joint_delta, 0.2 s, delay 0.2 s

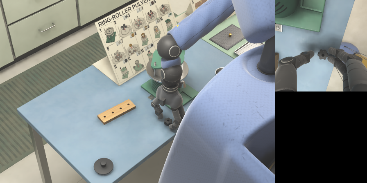R joints 87 39 -124 120 -60 -19 -29, 551 -197 28, 0 0 -100, -96 -27 0, 43, tips 0 -33 176, 15 32 178, -15 32 179. Torso joints 821. Base. Camera -312 582 1360, 57 -41 -71, -58 -82 1

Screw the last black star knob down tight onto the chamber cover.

R499501500500501499499491t500505500i500496500m500494499 B500500500
